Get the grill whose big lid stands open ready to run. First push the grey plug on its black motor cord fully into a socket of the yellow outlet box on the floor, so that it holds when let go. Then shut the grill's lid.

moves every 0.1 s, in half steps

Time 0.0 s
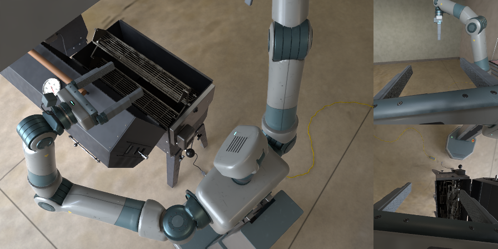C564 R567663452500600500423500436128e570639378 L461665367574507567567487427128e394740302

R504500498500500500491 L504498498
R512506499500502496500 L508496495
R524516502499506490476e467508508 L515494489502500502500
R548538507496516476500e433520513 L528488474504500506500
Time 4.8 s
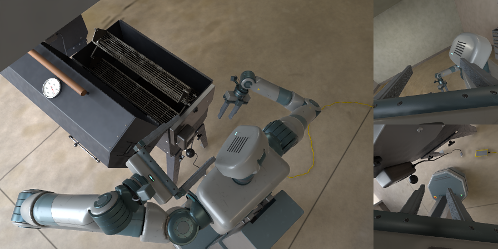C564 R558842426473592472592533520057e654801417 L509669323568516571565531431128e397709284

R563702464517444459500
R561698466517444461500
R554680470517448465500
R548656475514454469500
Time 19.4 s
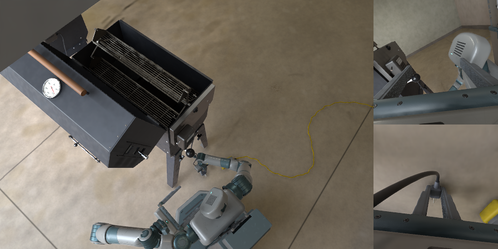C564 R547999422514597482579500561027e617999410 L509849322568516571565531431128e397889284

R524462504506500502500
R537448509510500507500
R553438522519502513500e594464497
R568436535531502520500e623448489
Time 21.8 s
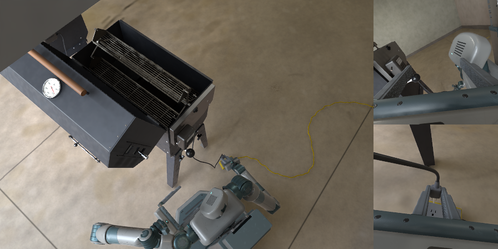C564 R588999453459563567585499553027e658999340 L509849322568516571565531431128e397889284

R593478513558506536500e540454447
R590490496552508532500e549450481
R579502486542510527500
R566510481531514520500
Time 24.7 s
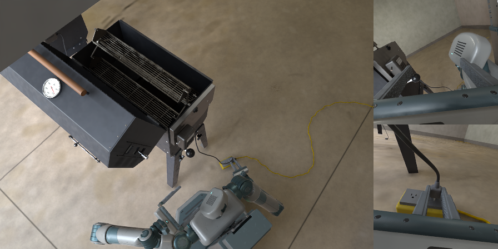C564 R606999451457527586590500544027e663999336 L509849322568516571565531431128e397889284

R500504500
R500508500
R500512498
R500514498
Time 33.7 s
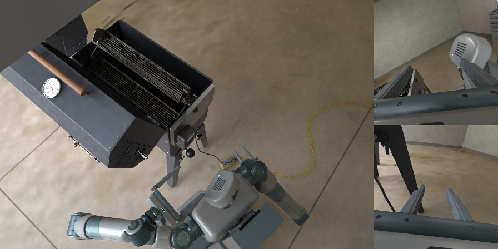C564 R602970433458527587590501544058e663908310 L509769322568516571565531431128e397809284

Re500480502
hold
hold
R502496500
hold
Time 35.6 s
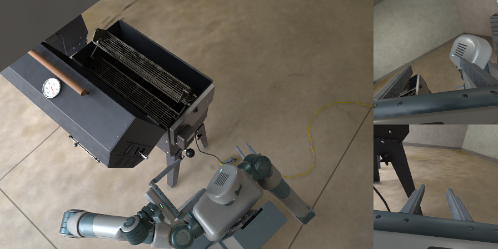C564 R602950433458526587590501544058e663889310 L509749322568516571565531431128e397790285

R500444498e500444500 L502444498e500446500
R500446500e500446500 L502446498e500448500
R500444500e500446500 L502446498e500448500
R500446500e500446500 L502446500e500448500
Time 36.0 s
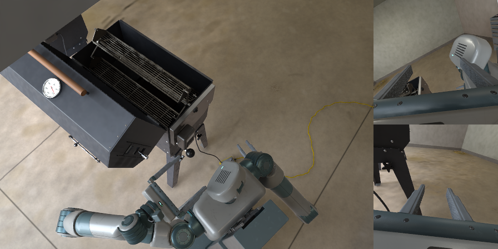C564 R602941433458526587590501544058e663881310 L509740322568516571565531431128e397782285

R502446500e500446500 L502446500e500448500
R502448500e500446500 L502448500e500448500
R502444500e500446500 L502444498e500446500
R500444500e500446500 L502444498e500446500
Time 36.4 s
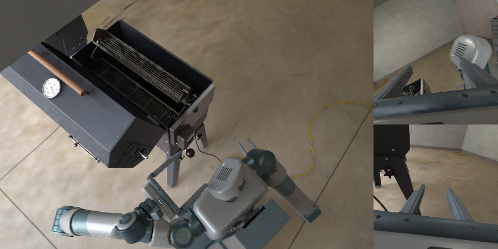C564 R602933433458526587590501544058e663872310 L509731322568516571565531431128e397773285

R500444500e500446500 L502444498e500446500
R500446498e500446500 L502446500e500448500
R500446498e500446500 L502446500e500448500
R500446500e500446500 L502446500e500448500
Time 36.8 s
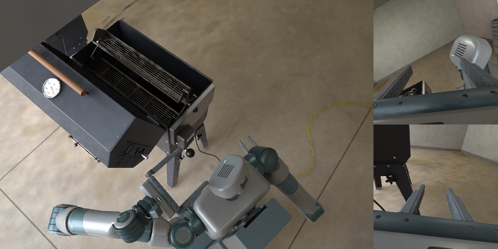C564 R602924433458527587590501544058e663863310 L509723322568516571565531431128e397764285

R500448500e500446500 L502446498e500448500
R502448500e500446502 L502446498e498448500
R502446500e500444500 L502444498e500446500
R502446500e500444500 L502446500e498446500
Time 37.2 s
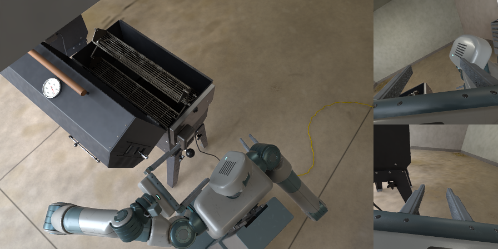C564 R602916433458527587590501544058e663855310 L509714322568516571565531431128e397756285

R500440500e500442498 L502440500e500444500
R500444500e500444500 L502444500e500446500
R500444498e500444500 L502442498e500446500
R502446498e500446500 L502446498e500448500
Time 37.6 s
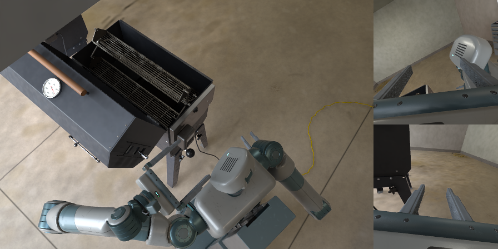C564 R602907433458527587590501544058e663846310 L509705322568516571565531431128e397747285

R502446500e500446500 L502446498e500448500
R502444500e500446500 L502446498e500448500
R500446500e500446500 L502446498e500448500
R500446500e500446500 L502446500e500448500
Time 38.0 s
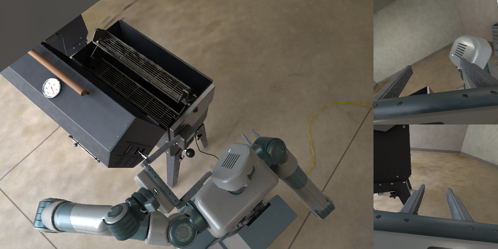C564 R602898433458527587590501544058e663837310 L509697322568516571565531431128e397738285

R500446498e500446500 L502446500e500448500
R500446500e500446500 L502446500e500448500
R502448500e500446502 L502448498e498450500
R502456500e500448506 L502454498e496454498
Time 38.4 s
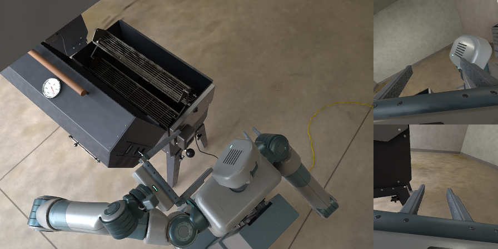C564 R602890433458527587590501544058e663829310 L509688322568516571565531431128e397730285

R502464500e500456506 L502464498e496462498
R500474498e500468504 L502474500e498474498
Re500484502
hold
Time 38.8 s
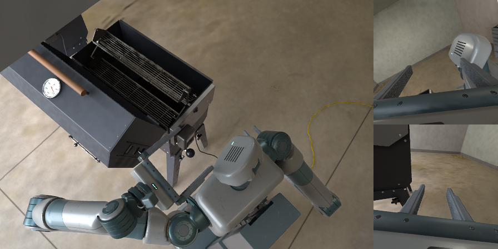C564 R602886433458527587590501544058e663823311 L509685322568516571565531431128e397725284

hold
L502496498
hold
R502498500
hold
R500494502500500502500
R494484504502498506500 L498500500500500502500
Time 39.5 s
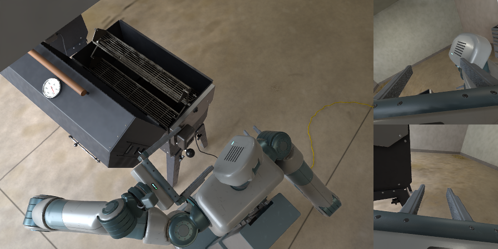C564 R602886433457526587590501544058e663823311 L509684322568516571565531431128e397724284

R483466507503492512500 L494504502498500506493
R471442514506484525500 L488510505493498510500
R456414521509476537503 L481516509491498515489
R442382530513468549500 L475522514489496519500
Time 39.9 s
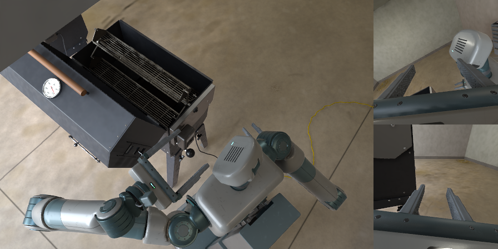C564 R598878435449519584586509550061e671818319 L507686322567520571564532430113e397724285

R429358535516462559500 L467528518484496525488
R423340537517458565500e565450679 L456534521482494531500
R421332534519456570504e542466673 L448540520479494537486
R421328534519454572500e516484664 L440544522477494540500
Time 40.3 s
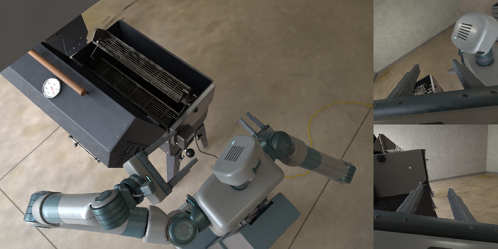C564 R586854441431491572567530568065e683810346 L501691326561537570561536429087e397722287

R423326533519454572500 L436548522475494544486
R425326533519454572500 L434548521473492546500
R431326533521456572503 L432548521473492546486
R433326533521456572500 L432546521473492546500
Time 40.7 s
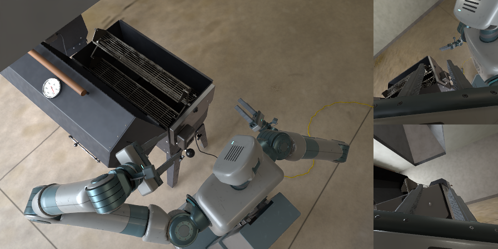C564 R574827447426456551532543584068e682811370 L490699330547560565554539425059e399718290

R436328529521456570500 L430546519473492546486e514466497
R432332527520456564500 L430544519475492546500e514462473
R426338519518460551500 L428544519475492546486e513460455
R413346508520466533500 L429542517475492546500e516456451
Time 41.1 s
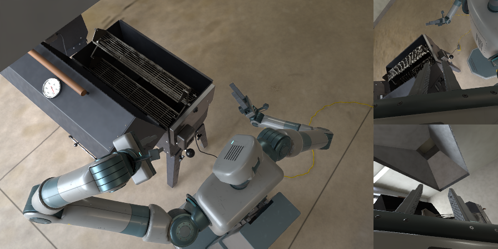C564 R563800452438426527495538592068e670819389 L479706334527579556547540421031e402712287

R400354495519472515503 L429542515475492544487e517456455
R383364484520480495500 L431542517475492544500e521454461
R372374473522486479500 L433542517475494544492e522454470
R362380466523490466500 L435542517475496546500e526454476
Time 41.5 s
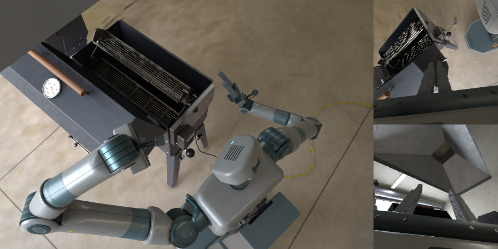C564 R545778451439421511481528594071e661820404 L468714337504590544540539417009e405705281

R358384462523492460500 L443540518477500544497e525456482
R359388460523494458500 L451538519481502541500e523462488
R364396460521494459500e445452596 L461536519488506533495e517472491
R376406465521496461500e439454592 L471534518492508526500e511482491
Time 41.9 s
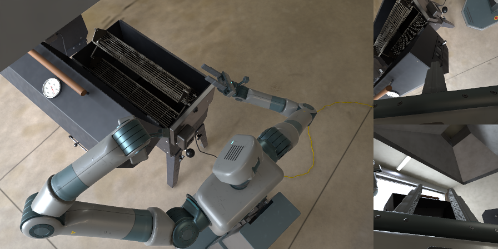C564 R523759445424435499481519596071e654813420 L459720341483593533530537412000e409699278

R390416470519496465500 L481530517499510518500e505492486
R400422473516498467500 L489526515501512514500e503496484
R408426473512500469500 L497522516505514508500e499502480
R412430474508500471500 L501520516508516505500e496508476
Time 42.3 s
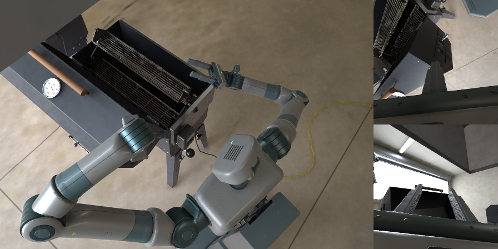C564 R507747441415448492482514597071e644805434 L456724344477591533523538410000e410697276

R414432474506502472500 L505520516512516501500e492512473
R408428473502502470500 L507520515514518499500e486522473
R402424471498504468500e384444576 L509520517516520495500
R392418464494506466500 L513520517519522493500
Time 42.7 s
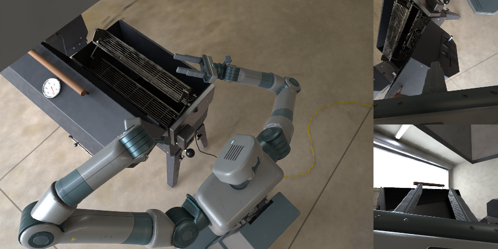C564 R491734437408463491485515598071e630794446 L457728347480589542513544411000e408700272

R383412458491508461500 L513518517521522491500
R375406451487510459500 L513518515521520491500
R373400451485512457500e277380558 L511514513519516491500
R373398449483512457500e285346541 L511510509515514493500
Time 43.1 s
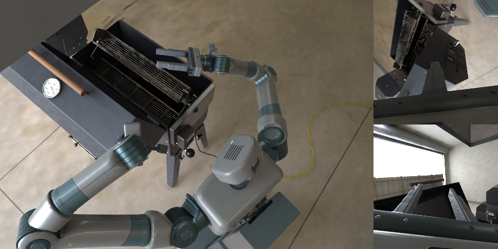C564 R472719431402482497493523597071e599785458 L459732351489584553505553416000e404707268

R373396451483514455500 L512506505510510495500
R373398449483514455500 L510504503506508496500
R371408447485518455500
R370428443489522453500 L504500500502502498500
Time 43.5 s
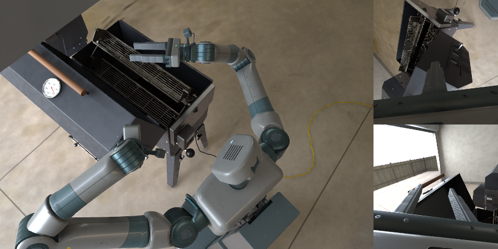C564 R451703424400506505507532594071e567756459 L460733352493582557502557418000e403710266

R368460434495526452500e339318424
R369492428502532450500e352326405
R371526423510536451500
R373550421518542449500
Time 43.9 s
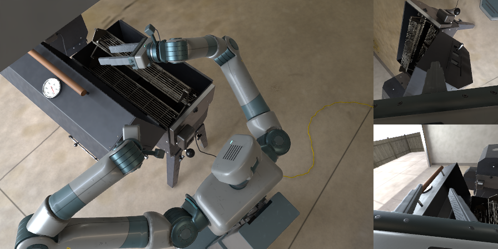C564 R429699413407532520529529591071e543727446 L460733352494582557503558418000e402710266

R375568419522542449500
R381572421522542451500
R397568428521538455500
R418556440517532463500
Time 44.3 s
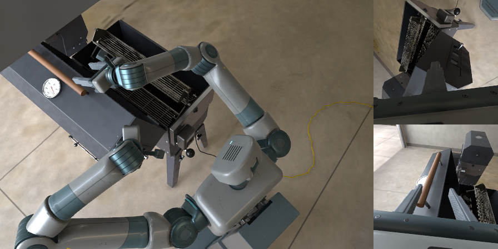C564 R409709401426551543554508584071e519712420 L460733351494582557503558418000e402710266

R445540456514524473500
R466528471509516483500
R485518487505508490500
hold
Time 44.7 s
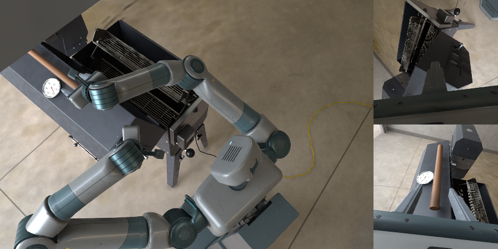C564 R401714395438557554563495577071e508708403 L460733351494582557503558418000e403710267

hold
hold
hold
R504498496
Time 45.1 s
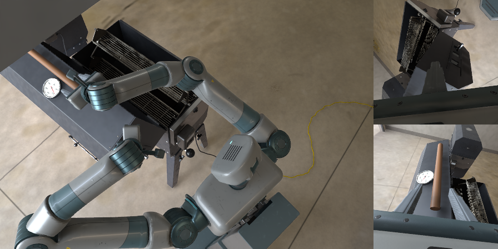C564 R400715395439557554563495577071e508708402 L460733352494582557503558418000e403710266

hold
hold
R508496499 L506498502
R510496499 L508498503
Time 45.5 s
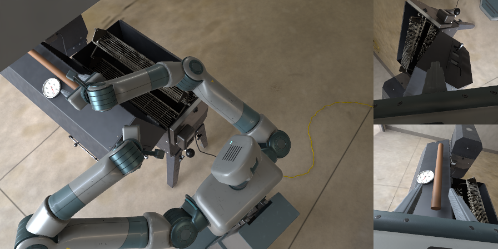C564 R401715395439557554563494577071e508708403 L460733351494582557503558418000e403710266

hold
hold
hold
L504498500
R502500502 L504502504
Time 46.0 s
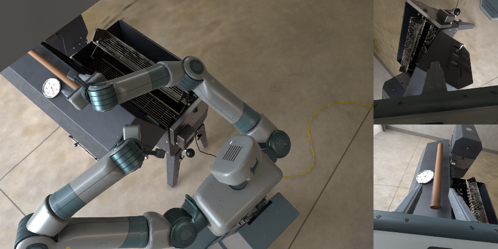C564 R401715395439557554563495577071e508708403 L460733352494582557503558418000e403710267

R497504508500500500497 L503506508
R489514517 L503516518
R480522525 L500524526
R471532534 L498532534
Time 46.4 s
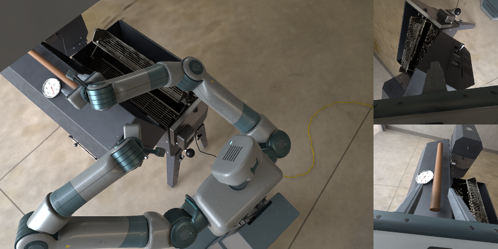C564 R399717397439557554563494577068e507710403 L460735354494582557503558418000e402711269

R465538540500498502497 L495534538
R463540541 L495532536
R467536538 L494526532
R474528532 L494518524
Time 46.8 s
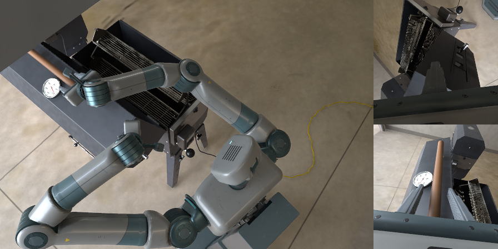C564 R393723403438557554563495578065e505714404 L459740360494582557503557418000e401713273

R480522523500500500500 L493512518
R487512515 L495506512
R493508508 L497504508
hold
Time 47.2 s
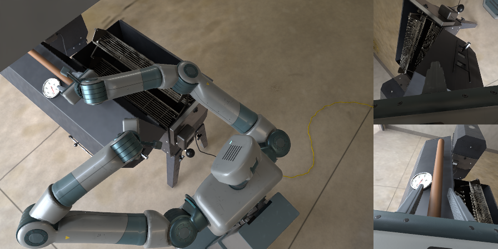C564 R389726406438557554563495578065e504716404 L457742362494582557503558418000e400715274

hold
hold
R506498500500500500460
R504496500500500500460
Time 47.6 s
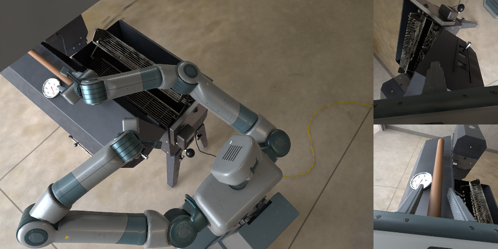C564 R389727407438557554563495578063e504717404 L457743363494582557503558418000e400715274

R504498498500500500460
R504496498500500502468
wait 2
R504496500 L504498500
R508494505 L502496506
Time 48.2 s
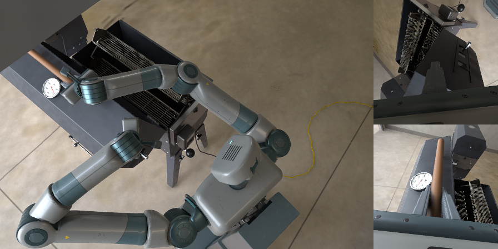C564 R389727407438557554563495578027e504717404 L457743363494582557503558418000e400715274

R509492513 L499496512
R513490521 L499496518e499502508
R514486529 L501496520e499500508
R518484535 L500494526
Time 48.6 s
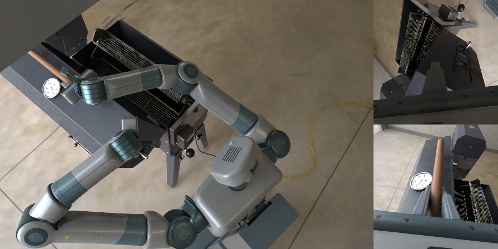C564 R389727407438557554563495578027e504717405 L456742363494582557503557418000e400715275

R519482541 L498494530
R521480544 L498494532
R521480546 L498494532
L498494532
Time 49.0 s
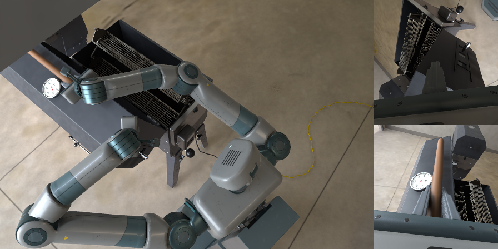C564 R389727407438557554563494578027e505717407 L456742363496583556503556417000e400714278

hold
L498494534
hold
R525480550 L499492536
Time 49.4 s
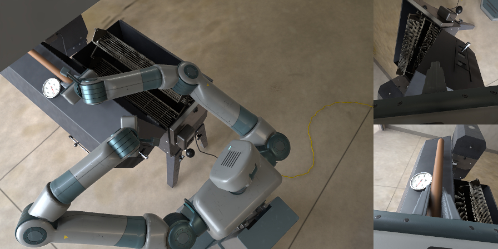C564 R389727407438557554563494578027e506717407 L456742363496583555503555417000e400713279

R528478554 L499490542
R532474558498500502500 L503488546
R535470565 L504486550
R541468569496500504500 L508484555508500505500
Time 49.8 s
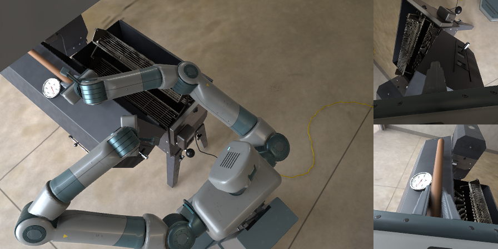C564 R389727407439557554563494578027e506717408 L456742363496584554504554416000e401712281

R545466573494500506500 L512482559
R548462580491500507500 L516478563
R552460584491500507500 L519476568
R556460588489500507500 L521476572
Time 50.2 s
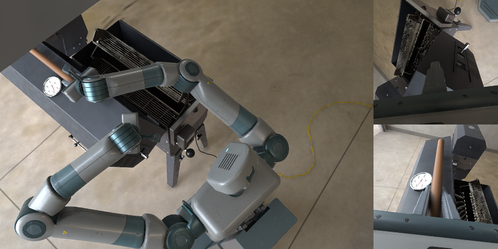C564 R391726409437557553563496578027e509717412 L458741365496585552504553415000e402710285

R556460588489500509500 L521476572
R556462588487500509500 L521478574
R556464588487500509500 L523478574
R558464590487500511500 L523478576
